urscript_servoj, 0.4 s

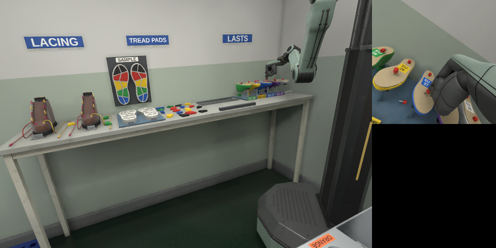R joints 85 19 100 35 -78 -32, 279 -585 965, 26 -13 -96, 66 -69 28, 0, tips 27 53 97, 23 57 149, 8 52 90, -13 49 80. Torso joints 671. Base. Camera 292 1085 1111, 38 -87 -31, -92 -38 -7
servoj([1.4813, 0.3367, 1.7462, 0.6109, -1.3637, -0.5508])
rq_move(255)
set_thumb([0.027, 0.053, 0.097])
set_index([0.023, 0.057, 0.149])
set_middle([0.008, 0.052, 0.090])
set_ring([-0.013, 0.049, 0.080])
set_torso([0.671])
set_base([0.000, 0.000, 0.0000])

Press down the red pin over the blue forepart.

servoj([1.4766, 0.3165, 1.6865, 0.6096, -1.3096, -0.5907])
set_index([0.023, 0.059, 0.149])
set_ring([-0.013, 0.048, 0.080])
set_base([0.000, 0.000, 0.0002])
